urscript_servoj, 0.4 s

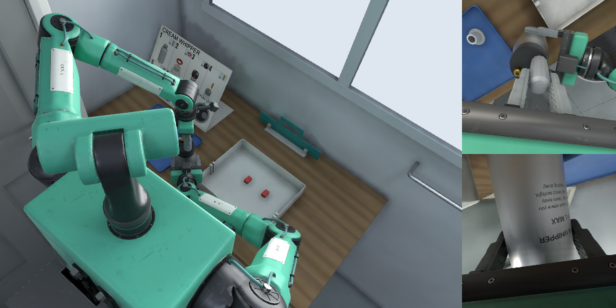R joints 46 -5 -104 75 -34 -46 98, 502 290 107, 69 66 -30, -69 72 0, 79. L joints 103 54 -123 118 86 -66 -166, 492 270 260, 0 0 -100, -76 -65 0, 26. Torso joints 815. Base. Camera -99 -277 1270, 51 31 -80, 60 -79 7
servoj([0.8056, -0.0823, -1.8218, 1.3057, -0.5927, -0.8012, 1.7052]) # right
rq_move(71) # right
servoj([1.7916, 0.9353, -2.1463, 2.0622, 1.4970, -1.1567, -2.9025]) # left
rq_move(194) # left
set_torso([0.815])
set_base([0.000, 0.000, 0.0000])

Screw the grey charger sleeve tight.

servoj([0.8042, -0.0835, -1.8240, 1.3023, -0.5940, -0.8017, 1.7036]) # right
rq_move(95) # right
servoj([1.7822, 0.9336, -2.1396, 2.0627, 1.4830, -1.1626, -2.4669]) # left
rq_move(166) # left
set_torso([0.817])
set_base([0.000, 0.000, -0.0004])
